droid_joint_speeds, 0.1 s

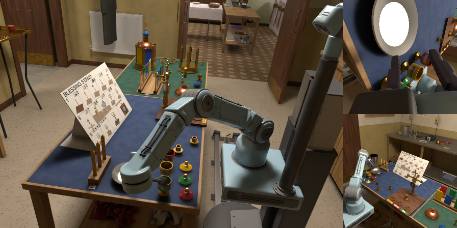R joints -37 56 26 67 -99 127 11, 516 354 75, 19 -73 -66, 13 -64 75, 46. Torso joints 415. Base. Camera 331 1065 731, 9 -87 -48, -99 -14 6

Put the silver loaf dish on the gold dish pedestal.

[-0.21, 0.36, -0.22, -0.54, -0.08, 0.09, -0.38, 0.36, 0.005, 0.000, 0.000, 0.00]
